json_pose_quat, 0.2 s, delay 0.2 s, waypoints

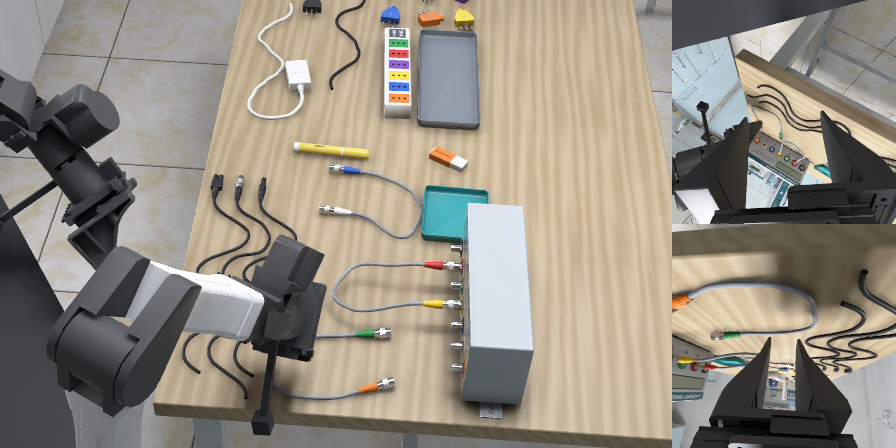R 400 -104 43, 48 43 -76, -69 72 -3, 26. L 230 112 96, 31 -61 -73, 31 79 -53, 75. Camera -42 -908 1210, 37 60 -71, 86 -51 2
{"right": {"position": [0.400, -0.104, 0.043], "rotation": [0.325, -0.354, 0.869, 0.117], "gripper": 0.026}, "left": {"position": [0.230, 0.112, 0.096], "rotation": [0.199, 0.101, 0.924, -0.309], "gripper": 0.075}}

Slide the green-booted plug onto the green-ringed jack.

{"right": {"position": [0.445, -0.108, 0.053], "rotation": [0.361, -0.123, 0.924, 0.036]}}
